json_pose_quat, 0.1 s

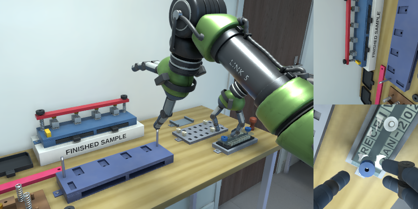R 572 -151 81, 8 1 -100, -84 -54 -7, 40, tips 0 -29 146, 12 28 147, -12 28 146. L 519 221 290, 83 0 -55, -55 0 -83, 126, tips 0 75 145, 12 -74 147, -12 -74 147. Base. Camera 42 534 471, 77 -54 -34, -57 -82 2
{"right": {"position": [0.572, -0.151, 0.081], "rotation": [0.023, -0.876, 0.480, -0.033], "gripper": 0.040, "thumb": [0.000, -0.029, 0.146], "index": [0.012, 0.028, 0.147], "middle": [-0.012, 0.028, 0.146]}, "left": {"position": [0.519, 0.221, 0.290], "rotation": [0.336, -0.622, 0.623, -0.334], "gripper": 0.126, "thumb": [0.000, 0.075, 0.145], "index": [0.012, -0.074, 0.147], "middle": [-0.012, -0.074, 0.147]}, "base": [0.000, 0.000, 0.000]}

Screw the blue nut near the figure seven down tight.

{"right": {"position": [0.572, -0.160, 0.081], "rotation": [0.028, -0.948, 0.311, -0.062], "gripper": 0.039, "index": [0.012, 0.029, 0.147], "middle": [-0.012, 0.029, 0.146]}, "left": {"rotation": [0.335, -0.622, 0.623, -0.334]}}
